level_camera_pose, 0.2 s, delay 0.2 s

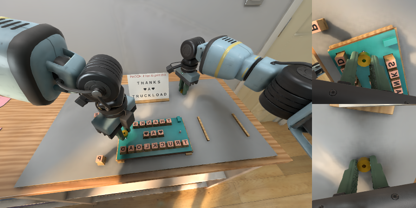R 137 378 446, -1 100 0, -44 0 90, 22. L -104 335 184, -1 100 0, 44 1 90, 22. Base. Head 0 47. Camera 1223, 0 73 68, 100 0 0
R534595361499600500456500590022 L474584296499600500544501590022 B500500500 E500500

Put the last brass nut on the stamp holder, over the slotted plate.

R534587361499600500453500588000 L474584296499600500544501590000
